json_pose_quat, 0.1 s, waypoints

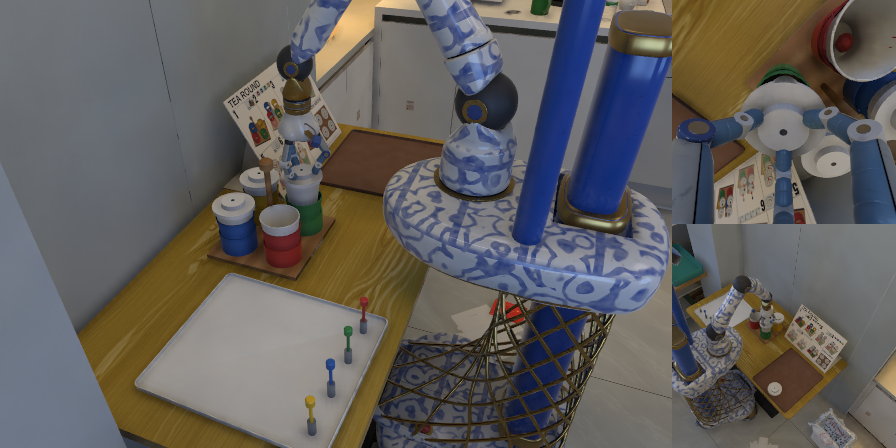R 449 -3 905, 1 -1 -100, 95 32 0, 44, tips 0 -31 145, 25 15 145, -26 15 145. Base. Camera -36 970 1558, 30 -74 -60, -93 -37 -1
{"arm": {"position": [0.449, -0.003, 0.905], "rotation": [0.005, 0.583, 0.813, -0.002], "gripper": 0.044, "thumb": [0.000, -0.031, 0.145], "index": [0.025, 0.015, 0.145], "middle": [-0.026, 0.015, 0.145]}, "base": [0.000, 0.000, 0.000]}

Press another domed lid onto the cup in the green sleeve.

{"arm": {"position": [0.446, -0.002, 0.888], "rotation": [0.004, 0.585, 0.811, 0.001], "gripper": 0.030, "thumb": [0.000, -0.018, 0.141], "index": [0.009, 0.005, 0.138], "middle": [-0.009, 0.006, 0.138]}}
